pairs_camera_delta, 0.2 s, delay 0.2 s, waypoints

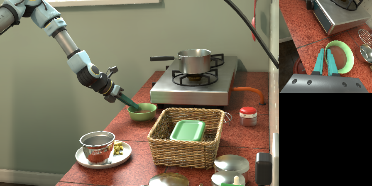R -22 53 1699, 70 50 51, 60 -2 -80, 11. Camera 627, -7 -95 -32

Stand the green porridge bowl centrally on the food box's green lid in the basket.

position x=+0 y=-2 z=-1 rotation rx=+0.1 ry=+0.5 rz=+0.0 grip=-11
